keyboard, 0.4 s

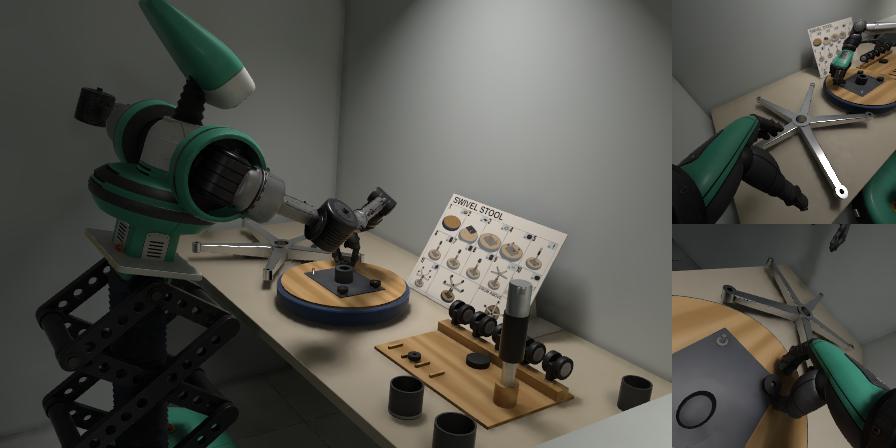R 62 678 1887, -1 100 0, -71 -1 70, 34, tips 13 21 125, 23 71 126, 6 71 125, -10 40 66, -22 39 60. L -365 532 2169, 12 88 -47, -97 0 -26, 96, tips 15 12 123, 21 -106 124, 4 -106 125, -12 -107 122, -28 -104 102. Base. Camera 761, 2 29 96, 100 -5 0

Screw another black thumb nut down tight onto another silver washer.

R> a13 s23 x3 thumb 1 1 0
